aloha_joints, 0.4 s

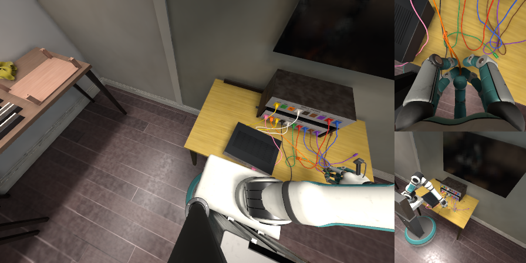R joints 70 24 121 41 43 20, 318 -375 950, 41 16 -90, -46 -81 -36, 16, tips 0 -22 147, 21 -7 147, 4 3 141, 12 -17 93, -4 -4 142. Torso joints 714. Base. Camera -3 207 1638, 39 16 -91, 37 -93 0
[1.216, 0.421, 2.118, 0.715, 0.743, 0.353, 0.10, 0.000, -0.022, 0.147, 0.021, -0.007, 0.147, 0.004, 0.003, 0.141, 0.012, -0.017, 0.093, -0.004, -0.004, 0.142, 0.714, 0.000, 0.000, 0.000]

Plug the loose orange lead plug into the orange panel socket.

[1.229, 0.449, 2.096, 0.661, 0.787, 0.280, 0.09, 0.000, -0.022, 0.147, 0.021, -0.006, 0.147, -0.003, -0.003, 0.136, 0.012, -0.017, 0.094, 0.002, 0.001, 0.136, 0.714, 0.000, 0.000, 0.000]
